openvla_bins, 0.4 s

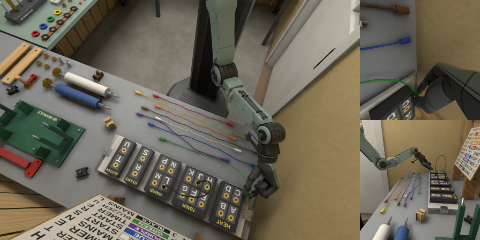R 270 287 728, -58 80 17, 80 52 31, 1, tips 20 43 148, 21 72 150, 8 53 79, -14 50 70. Base. Camera 852, 2 -41 -91

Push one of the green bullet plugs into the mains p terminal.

128 127 128 128 128 128 0 128 128 128 128 128 128 128 128 129 128 128 129 128 128 128
